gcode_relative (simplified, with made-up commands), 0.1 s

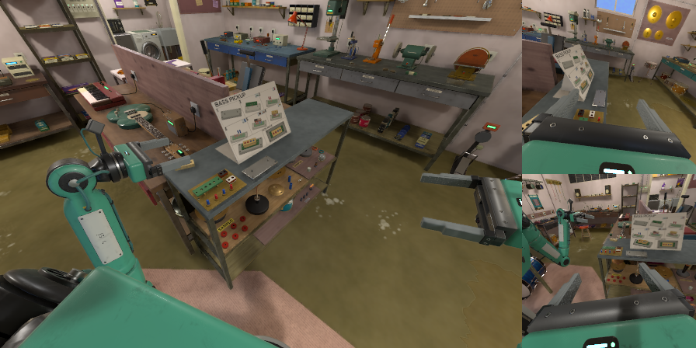R 474 -197 1157, 17 95 -26, 98 -15 10, 110. L 451 395 1143, 89 -41 -18, -42 -91 0, 110. Base. Camera 132 29 1445, 69 25 -67, 34 -94 0

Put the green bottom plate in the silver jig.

T1 G91 G1 X0.2 Y-0.3 Z-0.1
T2 G91 G1 X10.1 Y2.4 Z-14.3 A1.1 B2.3 C0.1 S110.0
